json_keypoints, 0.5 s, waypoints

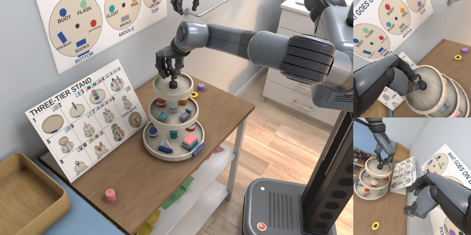R 600 -128 454, 0 0 -100, 77 64 0, 42, tips 17 18 124, 26 76 125, 6 76 125, -13 40 67. L 602 126 334, 0 0 -100, -81 58 0, 9, tips 19 -33 124, 25 -59 125, 6 -59 125, -13 -54 121. Base. Camera 393 1017 970, 16 -72 -68, -98 -21 0
{"right": {"points": [599.8, -127.8, 573.9, 576.5, -148.2, 453.9, 623.8, -108.5, 453.9], "thumb": [16.9, 17.8, 123.9], "index": [26.2, 76.0, 124.6], "middle": [5.6, 75.9, 124.9], "ring": [-13.1, 40.1, 66.7]}, "left": {"points": [602.4, 125.9, 454.1, 590.4, 134.5, 334.1, 614.1, 117.5, 334.1], "thumb": [19.0, -33.5, 123.9], "index": [24.6, -59.3, 125.0], "middle": [5.6, -59.0, 124.6], "ring": [-13.2, -53.9, 121.1]}, "base": [0.0, 0.0, 0.000]}

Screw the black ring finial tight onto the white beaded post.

{"right": {"points": [600.1, -127.8, 573.8, 576.6, -148.4, 453.8, 624.1, -108.5, 453.7], "thumb": [17.0, 17.5, 123.9], "index": [26.2, 76.0, 124.5], "middle": [5.6, 76.6, 124.8], "ring": [-13.1, 40.1, 66.8]}, "left": {"points": [605.2, 123.7, 454.0, 600.1, 137.2, 334.0, 608.3, 110.2, 333.9], "thumb": [16.5, -34.7, 123.4], "index": [24.6, -58.6, 124.7], "middle": [5.6, -59.1, 124.8], "ring": [-13.4, -54.3, 121.2]}, "base": [-0.1, 0.0, 0.000]}
